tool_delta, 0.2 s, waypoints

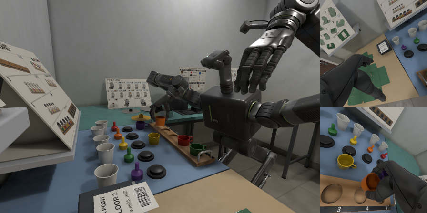R 7 241 787, -1 100 -1, -99 -1 -12, 47, tips 15 13 124, 23 76 125, 7 75 125, -10 41 57, -22 42 51. L 228 24 371, -1 100 0, 82 0 57, 96, tips 15 12 123, 21 -106 124, 4 -106 125, -13 -107 122, -28 -104 102. Base. Camera 327, 1 21 98, 100 -3 0

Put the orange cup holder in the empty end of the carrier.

R414497514500498531486t501512499i499494499m500494499r500502499l500500499 L500499500499499500500 B500500500
